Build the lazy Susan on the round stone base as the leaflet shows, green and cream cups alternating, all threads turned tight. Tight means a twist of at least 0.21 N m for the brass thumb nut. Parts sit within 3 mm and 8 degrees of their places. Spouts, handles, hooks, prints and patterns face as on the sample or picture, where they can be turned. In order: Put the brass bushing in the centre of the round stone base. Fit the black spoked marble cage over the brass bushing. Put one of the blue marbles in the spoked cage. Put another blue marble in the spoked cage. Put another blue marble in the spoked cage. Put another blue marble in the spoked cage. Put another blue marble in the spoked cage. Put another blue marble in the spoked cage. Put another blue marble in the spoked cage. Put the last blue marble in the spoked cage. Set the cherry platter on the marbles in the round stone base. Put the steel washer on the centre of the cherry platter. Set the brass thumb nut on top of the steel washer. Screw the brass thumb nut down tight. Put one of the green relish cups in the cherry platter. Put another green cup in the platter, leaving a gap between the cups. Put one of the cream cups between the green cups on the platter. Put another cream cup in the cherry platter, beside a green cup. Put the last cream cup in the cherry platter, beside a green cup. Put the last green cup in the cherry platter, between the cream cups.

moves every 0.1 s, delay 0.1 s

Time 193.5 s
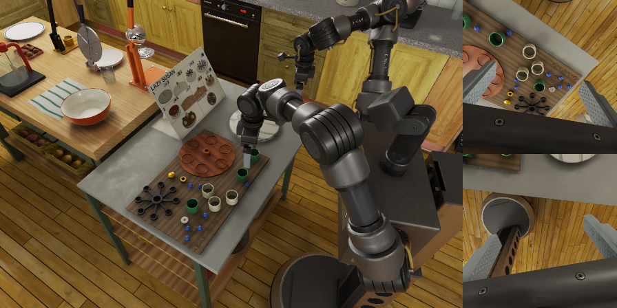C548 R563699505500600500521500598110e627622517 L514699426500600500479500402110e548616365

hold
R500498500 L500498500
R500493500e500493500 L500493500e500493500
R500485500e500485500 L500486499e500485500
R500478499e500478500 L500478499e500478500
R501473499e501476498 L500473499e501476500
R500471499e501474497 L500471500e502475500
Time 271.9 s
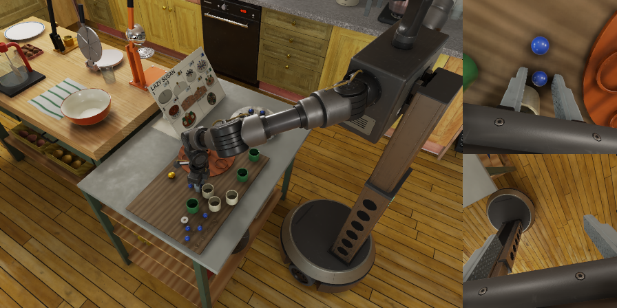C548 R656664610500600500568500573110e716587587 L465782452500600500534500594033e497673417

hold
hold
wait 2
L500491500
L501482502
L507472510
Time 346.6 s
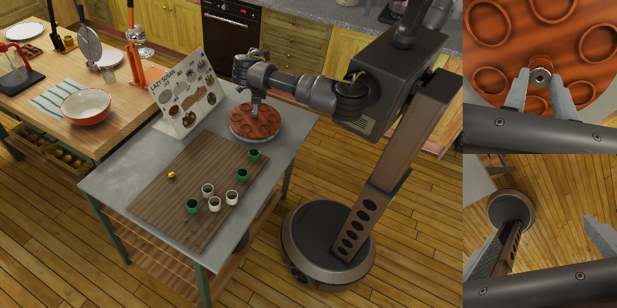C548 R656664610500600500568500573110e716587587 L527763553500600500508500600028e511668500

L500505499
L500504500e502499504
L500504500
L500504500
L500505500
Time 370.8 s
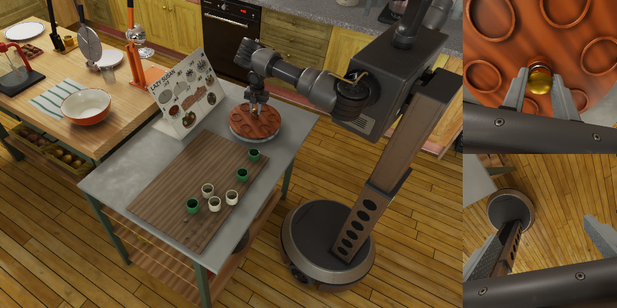C548 R656664610500600500568500573110e716587588 L528765553501600500586500449030e515656506

L500500499500558501500e500500501
Re500500499 L500500499500555501500e500501500
L500500499500543500500
L500500499500528500510
L500500500500513500506
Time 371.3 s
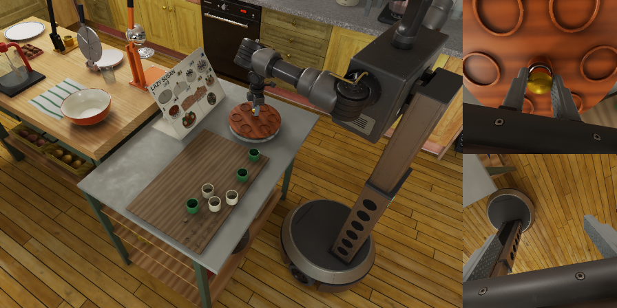C548 R656664610500600500568500573110e716587588 L528765553500600500517500402030e515657506

hold
hold
L500499500501496500500
L500499500501478500500
L500500499500458500500
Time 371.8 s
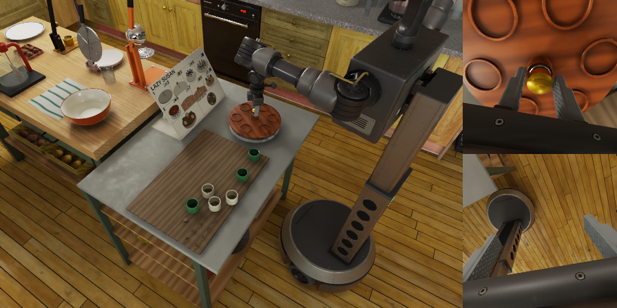C548 R656664610500600500568500573110e716587588 L528765553500600500514500401036e516656506

L500500499499445500500
L499500500500442500500
L499500500500441501500
L500501499500442500500
L501500500500441500500
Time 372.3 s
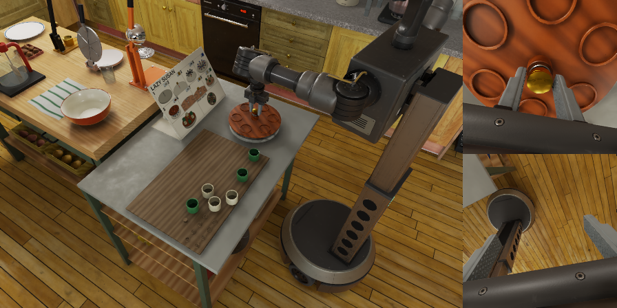C548 R656664610500600500568500573110e716587588 L528765553500600500587500451036e513663503

L500500500500441500500
L500500500500442500500
L500500500500442500500
L500500500500442500500
L500500500500441500500e500505499
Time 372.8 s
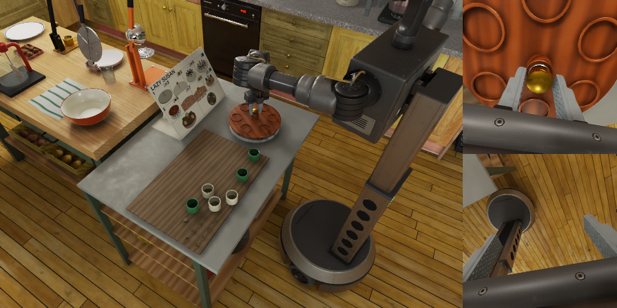C548 R656664610500600500568500573110e716587588 L528765553500600500589500545036e512670500

L500500499500441500500
L500500500500442500500e500497501
L500500500500441500500
L500500500500442500500e500497501
L500500500500442500500
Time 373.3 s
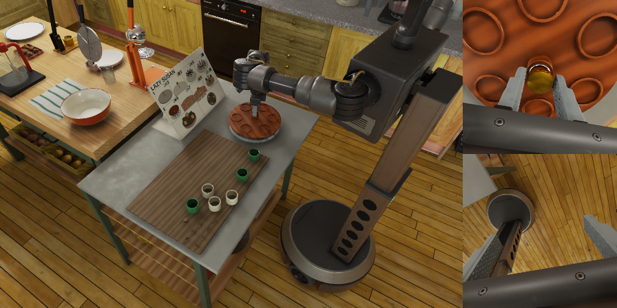C548 R656664610500600500568500573110e716587588 L528765553500600500512500599036e512672499

L500500500500442500500e501497503
L500500500500441500500
L500499499500442500500e500497501
L500500499500442500500e500499500
L500500499500442500500e500496501
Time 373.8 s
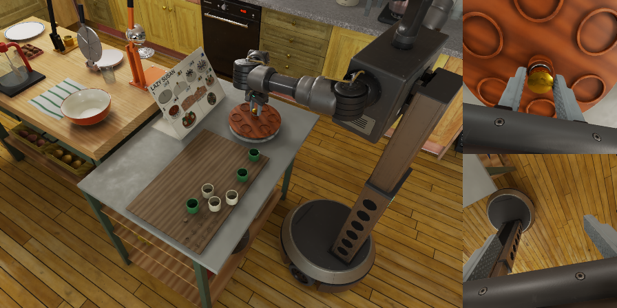C548 R656664610500600500568500573110e716587588 L528765553500600500424500565036e512672499

L500500500500441500500e501501502
L500500500500441500500e500498500
L500500500500441500500
L500500500500444500500e500500499
L500500500500456500500
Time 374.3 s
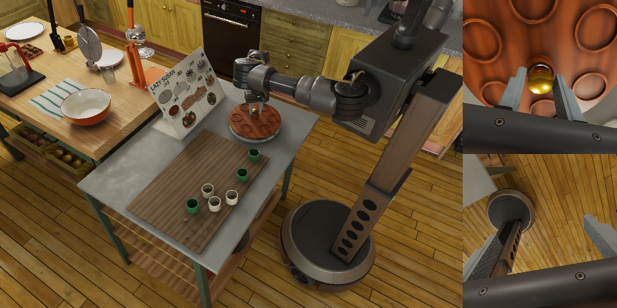C548 R656664610500600500568500573110e716587588 L528765553500600500404500473036e512672500

L500499500500472500500
L500500500500487500500
hold
hold
L501500499500500500488
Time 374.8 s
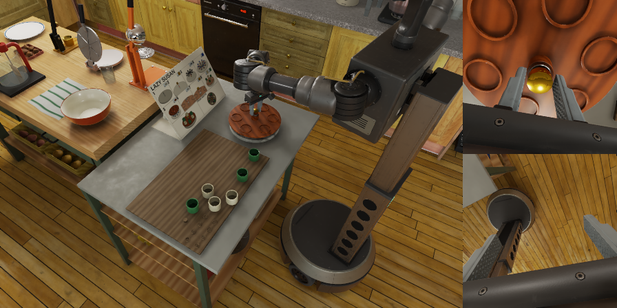C548 R656664610500600500568500573110e716587588 L527765553500600500419499442036e512673500

hold
hold
hold
hold
hold
L500500500500522499493e500492502
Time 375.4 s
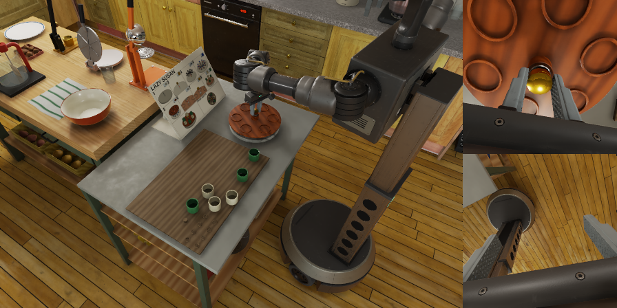C548 R656664610500600500568500573110e716587588 L528765553499600500419499441031e512673500

L500500500500544499500
L500500500500558500504
L500500501500559499500
L500500501500558499500e502484506
L501500501500558499500
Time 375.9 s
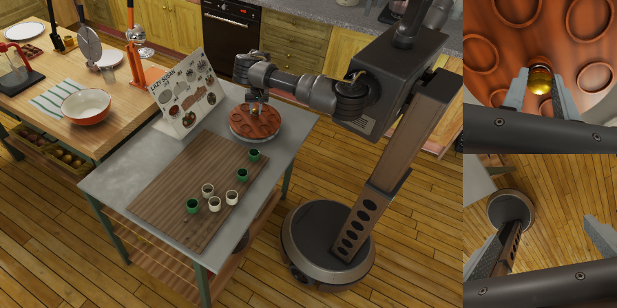C548 R656664610500600500568500573110e716587588 L527765553500600500401500513031e512668501

L501500501500559500500
L501500500499559500500
L501500500499559500500e506484508
L501500500499558500500
L502500500499558500500
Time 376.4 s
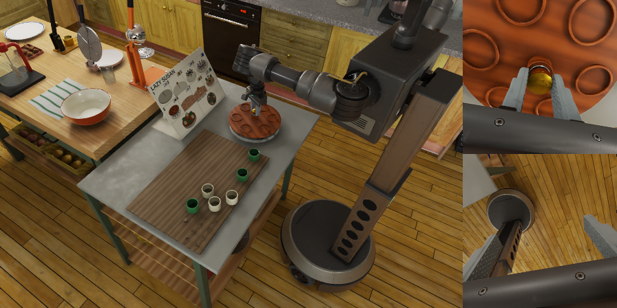C548 R656664610500600500568500573110e716587588 L527765553500600501456499590031e514661503

L502500500499558500500e504493506
L502500500499559500500
L502500499499559500500e502498503
L502500499499559500500e501501502
Re500499502 L502500499499559501500e500503500
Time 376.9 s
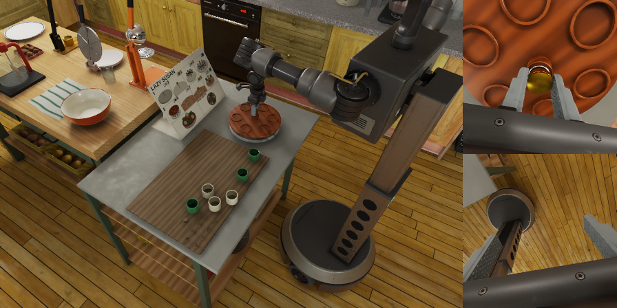C548 R656664610500600500568500573110e716587588 L527765553500600501550499586031e515656506

Re500500502 L501500499499559501500e501502501
L501500499500558501500e500502500
L501500499500558501500
L501500499500558501500e500499502
L501500499500559501500e501500501
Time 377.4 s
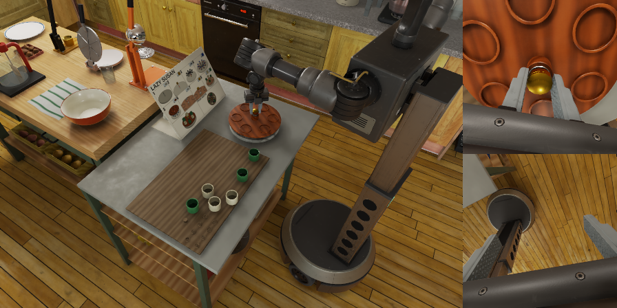C548 R656664610500600500568500573110e716587588 L528765553501600500600499506031e515657506

Re500501497 L501500499500559501500e500502499
L500500499500558501500e500501501
Re500498501 L500500499500558501500e500501500
Re500500502 L500500499500558501500e499501499
L500500499501556501500
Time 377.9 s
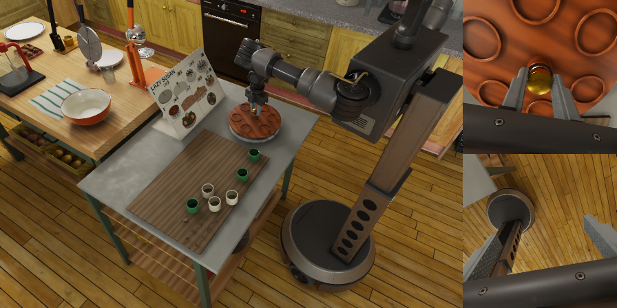C548 R656664610500600500568500573110e716587588 L528765553501600500560499420031e516657506

L500500499501543501500
L499500499501528500510
L499500499501514500506
hold
hold
